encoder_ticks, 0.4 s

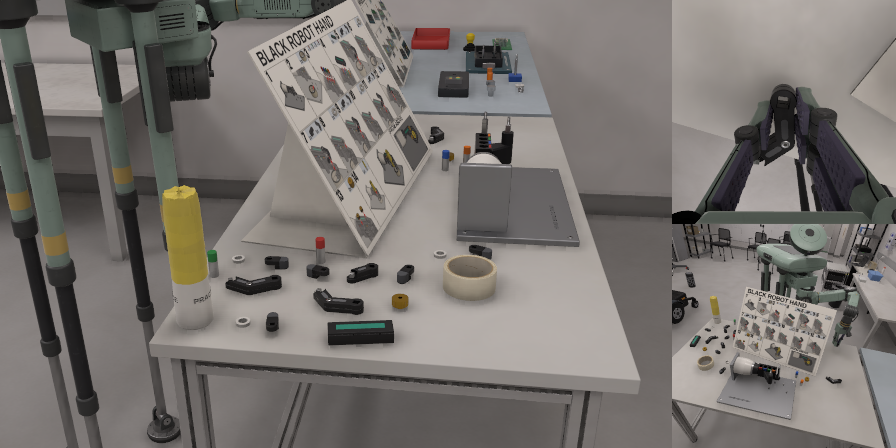R joints -64 102 79 122 74 93 -36, 621 6 84, 0 0 -100, -40 -92 0, 20. Torso joints 619. Base. Camera -427 -1514 609, 51 74 -43, 82 -58 -2
1322,3210,2941,3436,2885,3107,1637,20,619,0,0,2048

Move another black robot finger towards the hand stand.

1358,3217,2897,3369,2860,3166,2106,0,619,0,0,2048
